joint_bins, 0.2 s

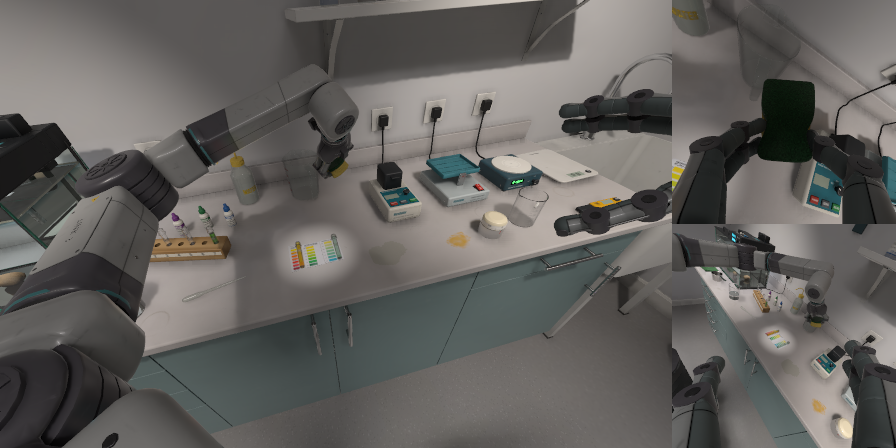R joints 72 41 -28 125 107 -74 61, 473 -32 1297, 8 89 -45, 93 10 36, 126, tips 0 -75 146, 12 74 147, -12 74 147. L joints 96 57 -76 85 -125 86 7, 695 417 1091, 49 37 -79, 85 -39 35, 39, tips 0 29 146, 12 -27 148, -12 -27 147. Torso joints 259. Camera 134 47 1444, 63 43 -65, 52 -85 -6

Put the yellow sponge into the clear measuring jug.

128 128 128 128 128 128 128 255 128 128 128 128 128 128 128 128 128 129 125 131 112 123 129 144 49 128 128 128 128 128 128 128 128 128 128
